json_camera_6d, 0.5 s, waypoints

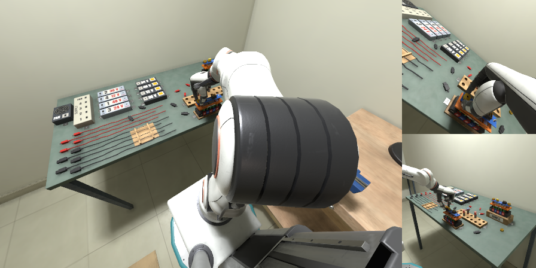R -12 -184 728, -4 54 84, -55 -71 44, 9, tips 21 45 177, 22 87 178, 10 64 89, -15 60 80, -32 60 73. Base. Camera 589, 0 -60 -80
{"arm": {"position": [-0.012, -0.184, 0.728], "rotation": [-0.836, 0.444, -0.323, -0.548, -0.714, 0.437], "gripper": 0.009, "thumb": [0.021, 0.045, 0.177], "index": [0.022, 0.087, 0.178], "middle": [0.010, 0.064, 0.089], "ring": [-0.015, 0.060, 0.080], "little": [-0.032, 0.060, 0.073]}, "base": [0.000, 0.000, 0.000]}

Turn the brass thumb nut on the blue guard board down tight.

{"arm": {"position": [-0.012, -0.184, 0.728], "rotation": [-0.837, 0.443, -0.321, -0.546, -0.715, 0.436], "gripper": 0.004, "thumb": [0.002, 0.049, 0.177], "index": [0.040, 0.083, 0.178], "middle": [0.010, 0.063, 0.095], "ring": [-0.014, 0.059, 0.086], "little": [-0.031, 0.058, 0.077]}, "base": [0.000, 0.000, 0.000]}
